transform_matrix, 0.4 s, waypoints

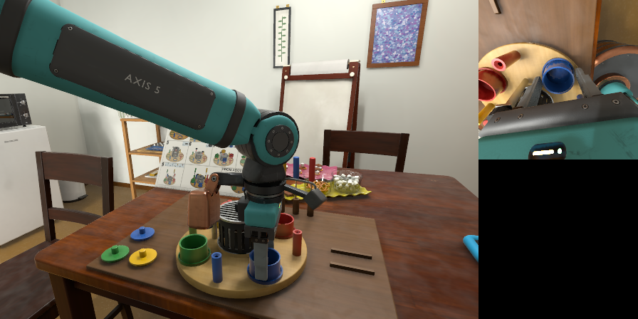R 427 -320 58, 0 0 -100, -98 -18 0, 66. Camera 36 -459 359, 87 41 -27, 42 -91 -3
matrix: 0.175 -0.985 -0.002 0.427 -0.985 -0.175 -0.001 -0.320 0.001 0.002 -1.000 0.058; gripper: 0.066

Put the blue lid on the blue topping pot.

matrix: 0.175 -0.985 -0.003 0.428 -0.985 -0.175 -0.001 -0.311 0.000 0.003 -1.000 0.122; gripper: 0.059
